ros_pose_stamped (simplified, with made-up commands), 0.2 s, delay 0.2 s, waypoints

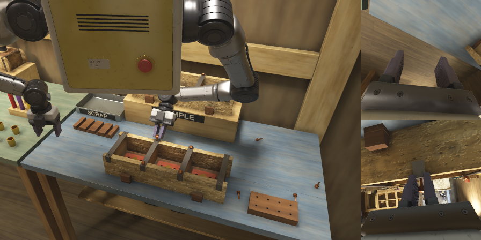R 196 -69 124, -67 22 -71, -30 -95 0, 13. L 130 345 190, 0 0 -100, 0 -100 0, 61. Base. Camera -714 -141 888, 80 -2 -60, 0 -100 2
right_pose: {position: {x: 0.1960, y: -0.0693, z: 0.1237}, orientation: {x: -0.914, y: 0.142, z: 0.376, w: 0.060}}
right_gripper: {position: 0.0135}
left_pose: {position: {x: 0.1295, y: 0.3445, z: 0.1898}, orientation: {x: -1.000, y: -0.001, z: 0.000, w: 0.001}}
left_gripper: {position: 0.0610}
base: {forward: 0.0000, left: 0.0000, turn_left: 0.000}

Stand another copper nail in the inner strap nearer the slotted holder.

right_pose: {position: {x: 0.1959, y: -0.0693, z: 0.1207}, orientation: {x: -0.914, y: 0.143, z: 0.375, w: 0.058}}
right_gripper: {position: 0.0235}
left_pose: {position: {x: 0.1298, y: 0.3437, z: 0.1905}, orientation: {x: -1.000, y: -0.002, z: -0.002, w: 0.001}}
base: {forward: -0.0002, left: -0.0003, turn_left: 0.000}
